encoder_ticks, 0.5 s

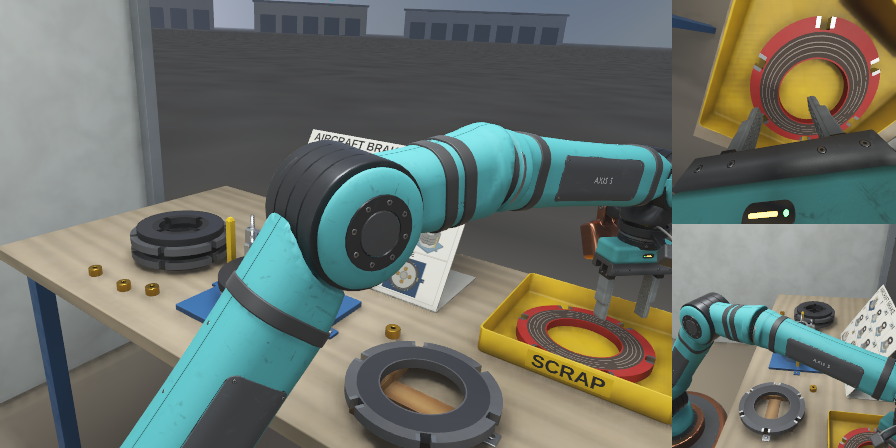R joints 47 31 66 0 83 -67, 677 -652 76, 0 0 -100, -35 94 0, 64. Camera -147 -336 482, 92 18 -35, 21 -98 4
2578,2398,2803,2046,2989,1283,64

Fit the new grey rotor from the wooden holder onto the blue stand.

2572,2235,3049,2047,2907,1290,64
